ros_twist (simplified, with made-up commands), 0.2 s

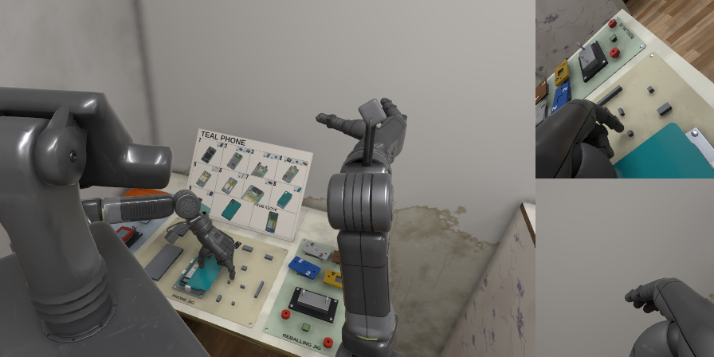R 455 27 592, 38 92 0, 92 -38 10, 96, tips 15 -12 123, 21 106 124, 4 106 125, -13 107 122, -28 104 102. L 364 323 31, -2 6 -100, -47 88 6, 57, tips 15 3 124, 15 -94 126, 6 -43 74, -10 -40 66, -22 -39 59. Base. Camera -33 -291 814, 57 62 -54, 75 -66 5

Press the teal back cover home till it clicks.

right_twist: {linear: {x: 0.000, y: 0.002, z: 0.000}, angular: {x: 0.00, y: 0.00, z: 0.00}}
right_gripper: {position: 0.096}
right_thumb: {thumb_x: 0.000, thumb_y: 0.000, thumb_z: 0.000}
right_index: {index_x: 0.000, index_y: 0.000, index_z: 0.000}
right_middle: {middle_x: 0.000, middle_y: 0.000, middle_z: 0.000}
right_ring: {ring_x: 0.000, ring_y: 0.000, ring_z: 0.000}
right_little: {little_x: 0.000, little_y: 0.000, little_z: 0.000}
left_twist: {linear: {x: -0.001, y: 0.001, z: 0.010}, angular: {x: 0.00, y: 0.00, z: 0.00}}
left_gripper: {position: 0.041}
left_thumb: {thumb_x: 0.000, thumb_y: -0.006, thumb_z: 0.000}
left_index: {index_x: 0.000, index_y: 0.000, index_z: 0.000}
left_middle: {middle_x: 0.000, middle_y: 0.000, middle_z: 0.000}
left_ring: {ring_x: 0.000, ring_y: 0.000, ring_z: 0.000}
left_little: {little_x: 0.000, little_y: 0.000, little_z: 0.000}
cmd_vel: {linear: {x: 0.000, y: 0.000}, angular: {z: 0.00}}
